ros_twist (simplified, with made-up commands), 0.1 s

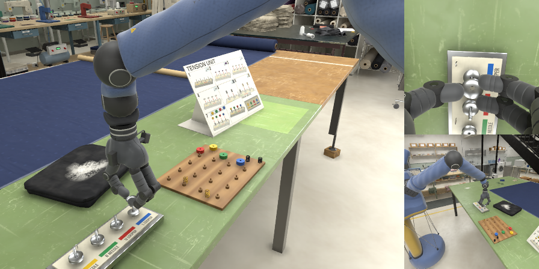R 757 -553 922, -1 0 -100, -98 20 1, 16, tips 0 -21 158, 15 17 159, -15 17 159. Base. Camera 358 16 1422, 31 -85 -43, -94 -35 0

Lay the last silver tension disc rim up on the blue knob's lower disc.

twist: {linear: {x: -0.008, y: -0.001, z: -0.022}, angular: {x: 0.00, y: 0.00, z: 0.00}}
gripper: {position: 0.013}
thumb: {thumb_x: 0.000, thumb_y: 0.000, thumb_z: 0.000}
index: {index_x: 0.000, index_y: 0.000, index_z: 0.000}
middle: {middle_x: 0.000, middle_y: 0.000, middle_z: 0.000}
cmd_vel: {linear: {x: 0.000, y: 0.000}, angular: {z: 0.00}}
